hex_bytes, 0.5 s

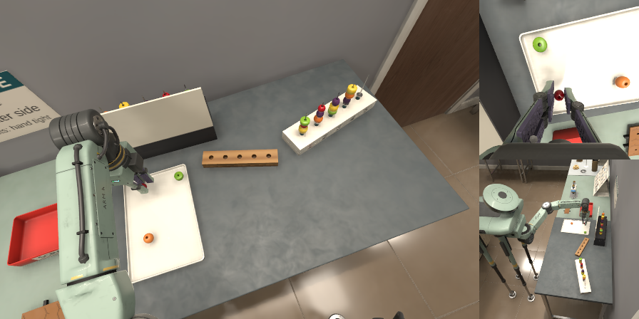R -315 566 246, -1 100 0, 9 0 -100, 18. Base. Camera 1486, -8 88 48, 100 10 0

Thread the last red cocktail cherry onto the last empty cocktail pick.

D8E62D6A47FC813701DFD800800800
